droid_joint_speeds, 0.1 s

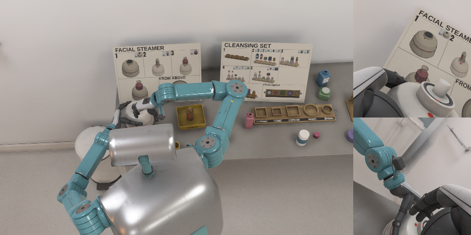R joints 88 59 -69 130 73 -70 31, 449 -159 180, 1 0 -100, 76 65 0, 76, tips 15 1 124, 21 92 126, 4 92 126. L joints 55 11 -65 79 42 -18 80, 562 -147 82, -8 -94 -34, -100 9 -1, 96, tips 16 20 119, 22 -114 120, 5 -115 121. Torso joints 248. Base. Camera -472 162 1604, 49 -25 -83, -52 -85 -5

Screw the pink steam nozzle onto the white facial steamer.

[-0.21, 0.16, -0.03, 0.02, 0.29, 0.32, -0.89, 0.21, 0.000, 0.000, 0.000, 0.000, 0.000, 0.000, 0.000, 0.000, 0.000, 0.00, 0.00, 0.00, 0.00, 0.00, 0.00, 0.00, 0.00, -0.010, 0.003, 0.001, 0.000, 0.000, 0.000, 0.000, 0.000, 0.000, 0.000, 0.000, 0.000, 0.00]
